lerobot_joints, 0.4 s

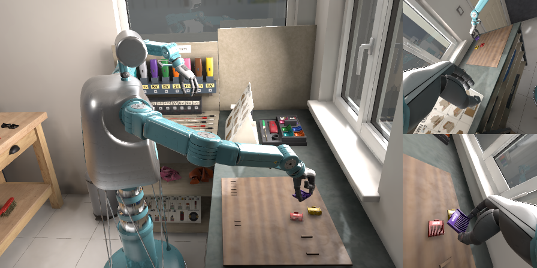R joints 89 65 -100 63 104 -35 -28, 586 -530 132, 7 -13 -99, 96 27 3, 27, tips 15 17 124, 15 75 125, 6 45 63. L joints 141 63 -112 132 109 -55 13, 372 160 353, 0 0 -100, -58 82 0, 30, tips 15 -24 125, 21 -69 125, 4 -69 125. Torso joints 324. Base. Camera -78 -1343 878, 29 85 -44, 94 -34 -5
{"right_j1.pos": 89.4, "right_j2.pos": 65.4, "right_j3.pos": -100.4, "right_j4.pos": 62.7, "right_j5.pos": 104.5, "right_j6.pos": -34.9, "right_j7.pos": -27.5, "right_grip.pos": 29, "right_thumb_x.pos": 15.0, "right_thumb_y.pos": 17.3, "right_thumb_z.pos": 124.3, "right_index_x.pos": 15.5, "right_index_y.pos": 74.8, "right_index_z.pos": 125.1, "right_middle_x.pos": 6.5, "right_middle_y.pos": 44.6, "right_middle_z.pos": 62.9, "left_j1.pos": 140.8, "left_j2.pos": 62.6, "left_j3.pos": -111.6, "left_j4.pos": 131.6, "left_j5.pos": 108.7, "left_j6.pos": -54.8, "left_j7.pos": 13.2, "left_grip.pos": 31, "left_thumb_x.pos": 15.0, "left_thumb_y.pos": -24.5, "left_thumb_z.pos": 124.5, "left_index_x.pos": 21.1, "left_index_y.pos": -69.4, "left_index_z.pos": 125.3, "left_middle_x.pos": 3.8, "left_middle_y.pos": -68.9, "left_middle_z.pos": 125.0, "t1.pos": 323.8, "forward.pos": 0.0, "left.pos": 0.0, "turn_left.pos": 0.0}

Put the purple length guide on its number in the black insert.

{"right_j1.pos": 87.8, "right_j2.pos": 65.2, "right_j3.pos": -97.8, "right_j4.pos": 62.8, "right_j5.pos": 108.6, "right_j6.pos": -36.4, "right_j7.pos": -34.7, "right_grip.pos": 13, "right_thumb_x.pos": 16.1, "right_thumb_y.pos": 24.9, "right_thumb_z.pos": 123.4, "right_index_x.pos": 16.2, "right_index_y.pos": 67.1, "right_index_z.pos": 123.9, "right_middle_x.pos": 6.5, "right_middle_y.pos": 44.6, "right_middle_z.pos": 62.9, "left_j1.pos": 140.8, "left_j2.pos": 62.6, "left_j3.pos": -111.6, "left_j4.pos": 131.6, "left_j5.pos": 108.7, "left_j6.pos": -54.8, "left_j7.pos": 13.1, "left_grip.pos": 31, "left_thumb_x.pos": 15.2, "left_thumb_y.pos": -23.8, "left_thumb_z.pos": 124.6, "left_index_x.pos": 21.1, "left_index_y.pos": -68.8, "left_index_z.pos": 125.3, "left_middle_x.pos": 3.8, "left_middle_y.pos": -69.0, "left_middle_z.pos": 125.0, "t1.pos": 323.8, "forward.pos": 0.1, "left.pos": 0.2, "turn_left.pos": 0.0}
